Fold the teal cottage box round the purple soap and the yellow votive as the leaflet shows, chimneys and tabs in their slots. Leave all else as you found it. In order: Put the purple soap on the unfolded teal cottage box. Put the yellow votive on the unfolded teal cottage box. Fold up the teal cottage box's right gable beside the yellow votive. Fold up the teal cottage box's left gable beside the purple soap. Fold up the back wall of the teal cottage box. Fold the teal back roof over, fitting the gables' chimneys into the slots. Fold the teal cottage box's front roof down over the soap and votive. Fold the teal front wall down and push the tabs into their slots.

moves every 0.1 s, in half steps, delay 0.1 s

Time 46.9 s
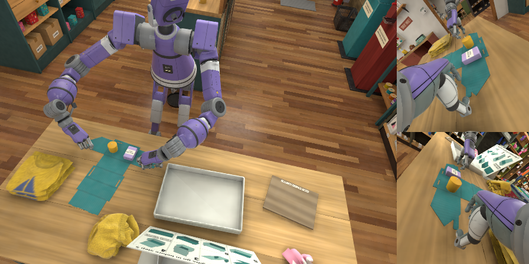C550 R386757431506600496579493440030t516516612i516577607m506544574r490540566e364707518 L465757407493600500600507498029t515484609i516422610m506457574r490459565e536712462

R498520502t499501497i500499499r501500500 L498518500
R498518502t500507498i501492498m500500497r500500497
Rt501510500i502490497m500500497
Rt500499497i499504501m500501501r500500501
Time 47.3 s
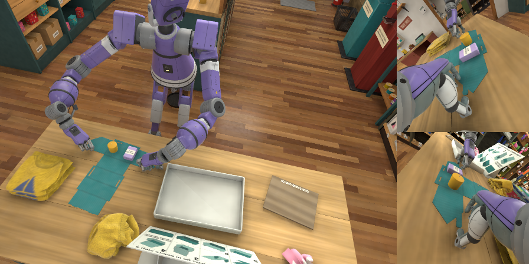C550 R386760431505600496579493439027t515517610i517574606m506543574r490540565e365708518 L465760407493600500600507498030t516484607i516422607m506456575r490459566e535713462

R504508498
R508504495t500493497m500500502 L494504500
R510498495t501494498 L490504503
R510498495 L488502505
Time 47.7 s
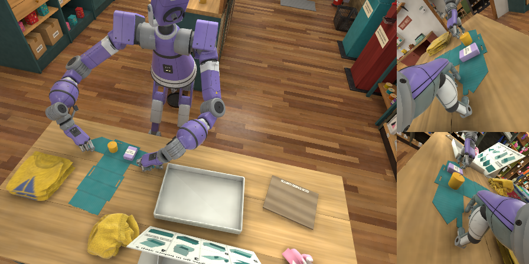C550 R386761431505600496579493439028t515517607i516577607m506544574r490540566e365708518 L465760406493600500600507498030t516484607i516422607m506456575r490459566e535713462

R510498495t501498499 L488502505t501500500
R508494497t500499499 L492498505
R506488498 L494492502
R504482498 L494486502t501498499
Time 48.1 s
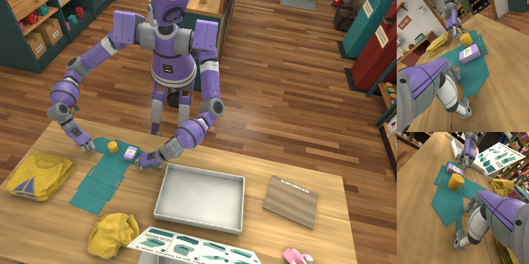C550 R388760430505600496579493439031t515514607i516578607m506543574r490540566e365709517 L463760407494600500600506498031t515485607i516422607m506456575r490459566e534713462

R504480500t501501498e492486499 L494480502e508490493
R506476500t501502498 L494474502
R506470498 L494468502t501497498
R510462495500506500500 L490462503500494500500
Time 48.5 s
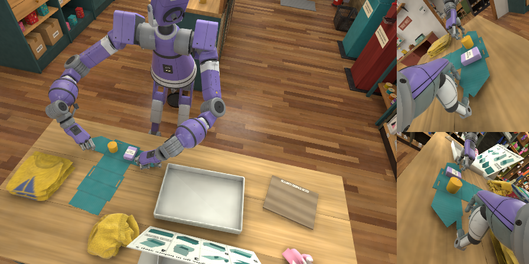C550 R388756430505600496579493440031t515515607i516578607m506543574r490540566e364706518 L463757407493600500600507498031t516485608i516422607m506456575r490459566e536711461

R513456491500512500500 L484456501500488500500
R519452489500516498500t501501498 L476452504500484502500
R525452486500516498500 L470452506500482502500t501498499
R531456484500516500500 L466456508502482500500
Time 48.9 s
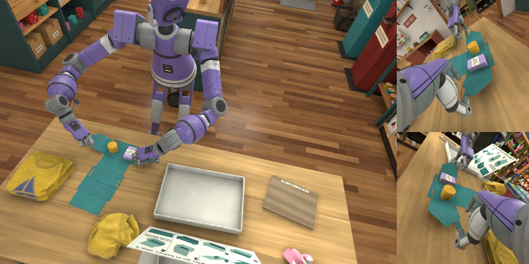C550 R390747429505600496575493434030t516516607i516578607m506543574r490540566e362703518 L461748407493600499600507505030t516484607i516422607m506456575r490459566e537709460

R535460484500518500500 L463462509502484500500
R539466481500518498500 L457466509500484502500
R541472479500518498500t501500499 L455472511500482502500
R541476479500516500500 L453478511500482500500
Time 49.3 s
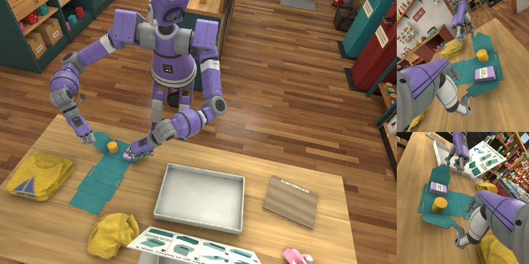C550 R397738426504600495566493425028t516517606i516578607m506543574r490540566e362702516 L454739409494600499598507517029t517483607i516422607m506456575r490459566e535707459

R539482481498514500500 L457484511500486500500
R533488484498510498500t500499499 L461492509500492500500
R531492486 L465494510t499501500
R529494488t499498500 L471498510
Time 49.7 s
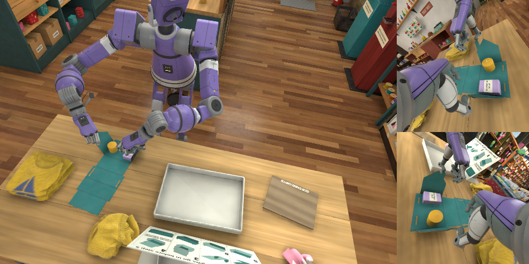C550 R405733423504600494559493419028t517518606i516578607m506543574r490540566e364702512 L446734411494600498596506527028t517482606i516422607m506456575r490459566e530706457

R527496490500500500500 L476500508t499502500
R516498493t499497500 L500504498
L523506490t499502500
L537504487500502502500
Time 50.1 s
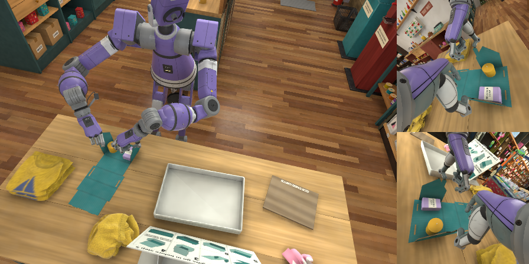C550 R410732421504600494558493419029t516516607i516578607m506543574r490540566e366703508 L442733412494600498596506527029t516483606i516422607m506456575r490459566e528706457

L539500485500504502500t500502500
L537492487500506502500t500501500
R500502500 L533488490500506500500
L520492495
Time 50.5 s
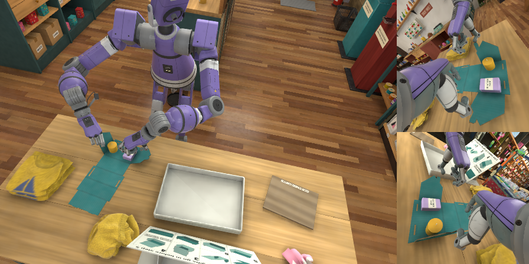C550 R410732421504600494558493419030t516515607i516578607m506543574r490540566e366703508 L450733410493600498597507524030t516484607i516422607m506456575r490459566e533706457

L508498497
hold
Rt500500499
Li500500501
Lt501501504i500497506m500500504
Lt504508512i501489514m499497520r500502513
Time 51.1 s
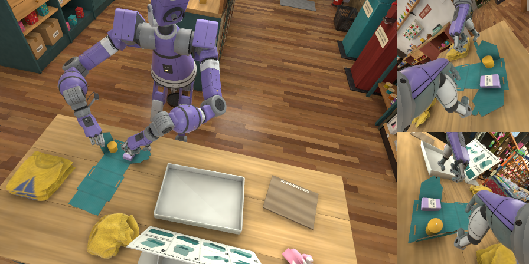C550 R410732421504600494558493419029t516516607i516578607m506543574r490540566e366703508 L453732409493600498597507523030t516484607i516422607m506456575r490459566e535705457

Lt500518516i502479516m498475542r499492537
Lt498523512i504478510m498452544r498456553
Lt499519505i505486503m499443528r498439541
Lt499510500r499449517
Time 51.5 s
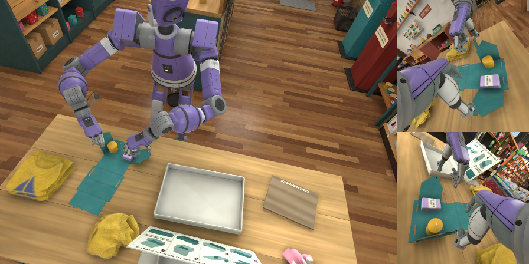C550 R410732421504600494558493419029t516516607i516578607m506543574r490540566e366703508 L452732409493600498597507523069t517501624i518400625m504435617r489451605e535705457

Lt499504499m500480500r500471500
Rt500499500 Lr500487498
L500500502498502500500t499497501i500503501m500503500r500500499
L507502512488508501500t500491501i500508500m500510500r500510500
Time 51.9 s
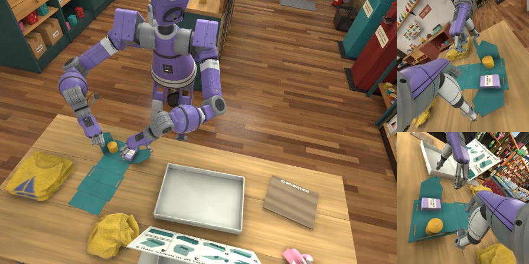C550 R410732421504600494558493419029t516516607i516578607m506543574r490540566e366703508 L452732409493600498597507523096t515512623i521396625m504394625r488396622e535705457

L513504521476516500500t500489501i500511500m500512500r500511500
L516506525472522500500t500488500i500510499m500512500r500511500
L516506525470522500500t500489500i500510500m500511500r500509500
L516506525470522500500t500495500i500506500m500505500r500504500e543508517
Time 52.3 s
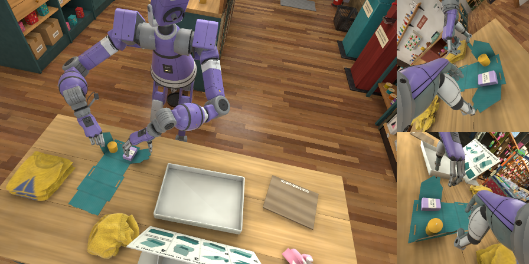C550 R410732421504600494558493419030t516516607i516578607m506543574r490540566e366703508 L455732412492599485599509511078t515500624i521408625m504407625r488407622e540708460

L516506527472522500500i500501500m500500499r500503500
L516506527470522500500t500493500i500503500m500501500r500502500
L516506525472520500500t500498500i500501500m500503500
L518506523472520500500t500496500i500504500m500502500
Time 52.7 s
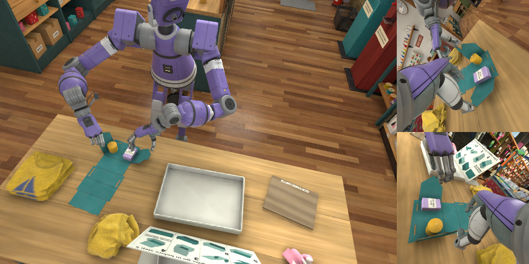C550 R410732421504600494558493419030t516516607i516578607m506543574r490540566e366703508 L457733416489594467599510495068t515495625i521413625m504411625r488412622e549710464

L518508525470522500500t500501500i500499500m500501500
L518508525470522500500i500499500
L516512523472522500500i500499500
L511526517480516499500
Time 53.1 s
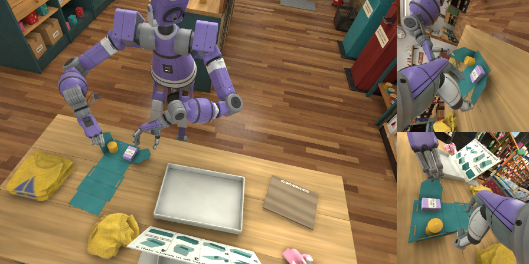C550 R410732421504600494558493419030t516516607i516578607m506543574r490540566e366703508 L461734422482583447597506476062t515491625i521415625m504414625r488414622e558711469

Rt501500499 L505542510488508501500
L498556502494504502500
L494562496
L485544485
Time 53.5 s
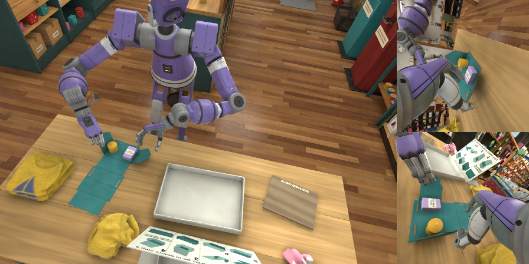C550 R410732421504600494558493419029t516517607i516578607m506543574r490540566e366703508 L462742424477576440595504468063t515492625i521414625m504414625r488414622e561714474

Rt500499500 L474518476t500498500i500502500m500503500r500502500
Rt500498500 L459496483500500498500t500496500i500503500m500501500
L446488498500500496500t500499500i500502500m500502500
L440490508t500495500i500503500m500502500
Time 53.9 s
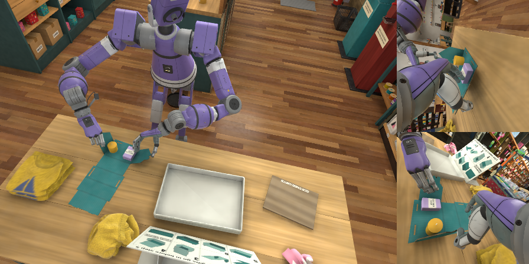C550 R410732421504600494558493419029t516516607i516578607m506543574r490540566e366703508 L457747420476576440594504467059t515490625i521416625m504416625r488415622e555717473

L439494510498500496500t500501500i500499500m500501500
L441498510t500501500i500499500
L445502510i500499500
L460516505500500498500
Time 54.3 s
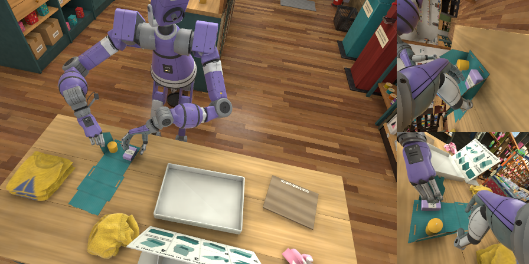C550 R410732421504600494558493419029t516516607i516578607m506543574r490540566e366703508 L444746422479577439595501467058t515489625i521417625m504417625r488416622e544719469

L480530497
L492540495
L498542494i500503500m500503500r500503500
L500528496i500508500m500508500r500508500
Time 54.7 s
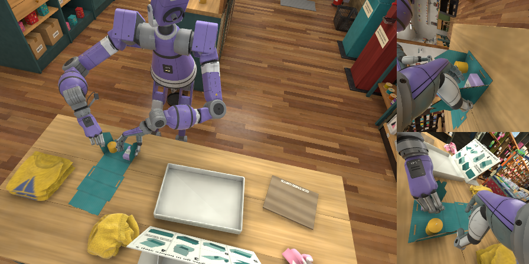C550 R410732421504600494558493419029t516516607i516578607m506543574r490540566e366703508 L439751422479577439595500467059t515490625i521417625m504417625r488416622e538721469

L504510498i500512500m500512500r500512500
Lt500497500i500501500m500499500r500505500
L502500498t501485498i500503499m500499499
Lt502472495i500508498m500502498
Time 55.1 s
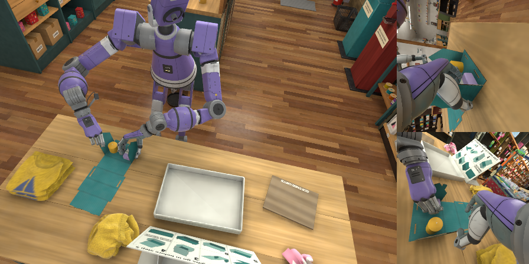C550 R410732421504600494558493419030t516516607i516578607m506543574r490540566e366703508 L439755422479577439594500467050t515490625i521425626m504425625r488426622e538722470

Lt502466492i499516497m500508498
Lt502471493i499517497
Lt502469491i499523495m500513498r500504500
Li500525494m500514497r500506500
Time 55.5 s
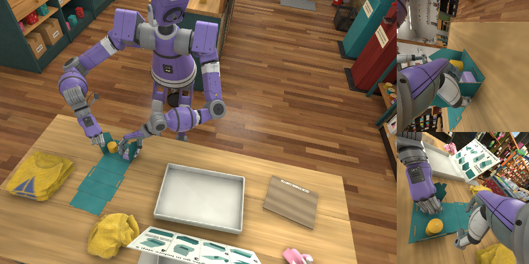C550 R410732421504600494558493419030t516516607i516578607m506543574r490540566e366703508 L439755421479577439594500467042t516479624i521423625m504422625r488424622e539722470

R498502500 Lt502469490i500524494
R484504503500498500500
R468506508500496500500
R459502511500494500500
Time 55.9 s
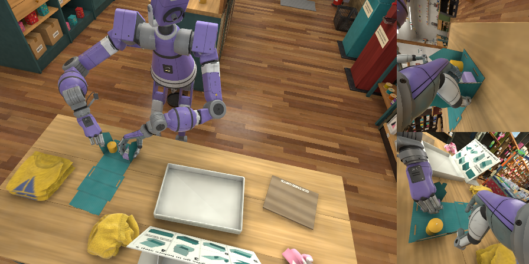C550 R409732421504600494559493419030t516516607i516578607m506543574r490540566e365703509 L439755421479577440594500467041t516480624i521424625m504424625r488430622e539722470

R459498513500494500500t500500499
R463492513500494500500t500501500
R467490512500496498500t499497503i499503504 Lt502470491i499523495
R473494510505506490500t499492511i499507511
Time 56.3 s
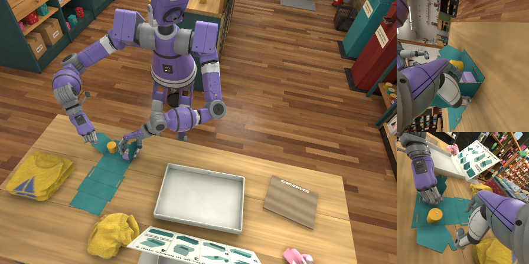C550 R401732423504600495562493422029t516516607i516578607m506543574r490540566e362701513 L439755421479577439594500467041t516480624i521424625m504424625r488430622e539722470

R478502507513516481500t499492510
R482506505516522477500i500504506 Lt502472491i499522494m501512497
R484506505516522475500 Lt502472492i499521495
R482506505514522475500 Lt501473492
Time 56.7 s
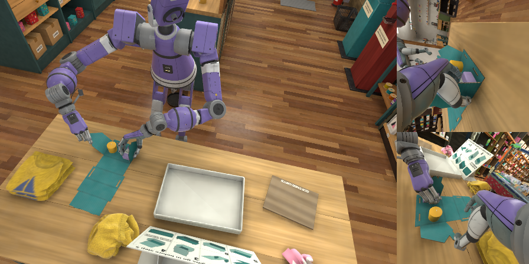C550 R396732426516599501554492416041t515508617i515585618m506543574r490540566e361700515 L439755421479577439594500467041t516480624i521424626m504424625r488430622e538722470

R482508507514522477500
R482508507514524475500 Lm500511497
R482508507514522475500
R482508507516522475500
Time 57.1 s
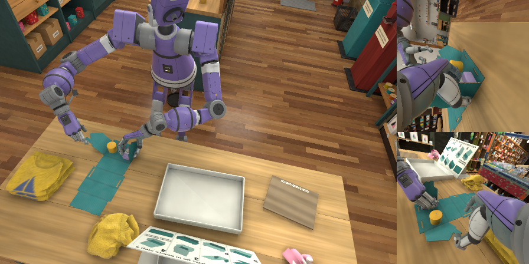C550 R393733427534594507538493408041t515508618i515586618m506543574r490540566e361701518 L439755421479577439594500467041t516480624i520424625m504424625r488430622e539722470

R482508507516522477500e495496512
R484508507516524477500
R482508507514524475500
R482510507514522475500
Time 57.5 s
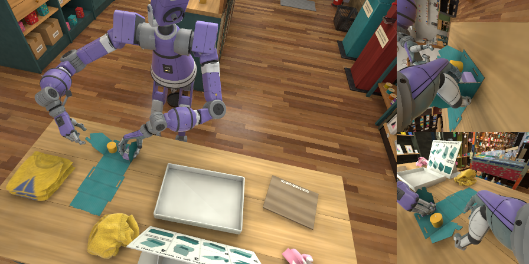C550 R390734429552585510521499402041t515508618i515586618m506543574r490540566e360701521 L439755421479577439594500467041t516480624i520424625m504424625r488430622e538722470

R482510507514522475500 L500500500498498500500
R484510507514522475500 L500496502492498503500
R485514509514522477500 L502492504486500503500
R490532507511516483500 L502488506480500505500
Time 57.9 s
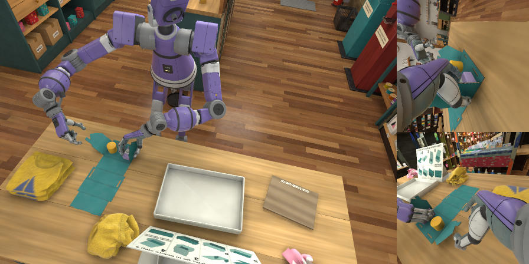C550 R387736430568572509505507400041t515508618i515586618m506543574r490540566e360702524 L439754421479575438595500468041t516480624i520424625m504424625r488430622e539722471

R498552502507510489500 L503488508478500507500
R510566497 L503488510476500508500
R520566495 L503488510474500508500
R539550489 L503492510478500507500
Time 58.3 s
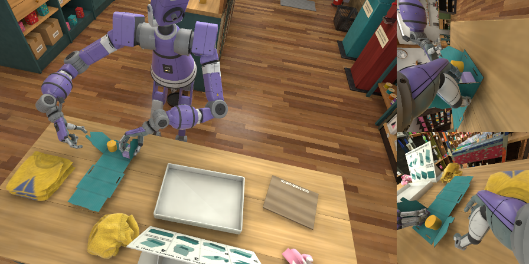C550 R386745431575565507498513401041t515508618i515586618m506543574r490540566e362707524 L439751422475564427595500468041t516480624i520424625m504424625r488430622e542725475

R555534482 L503494508482500505500
R563522478 L502496504490500503500
R563518480
R553512482
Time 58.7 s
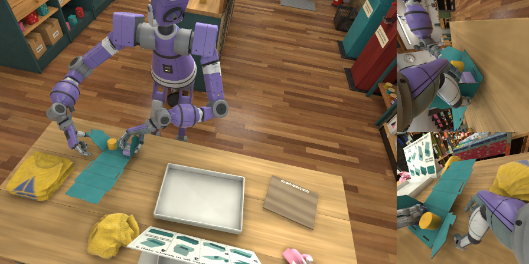C550 R397753427575566507498513401041t515508618i515586618m506543574r490540566e366712522 L440750424473553420595499468041t516480624i520424625m504424625r488430622e544729480

R541502487
R531490490e499496492
R526484492
R516486495
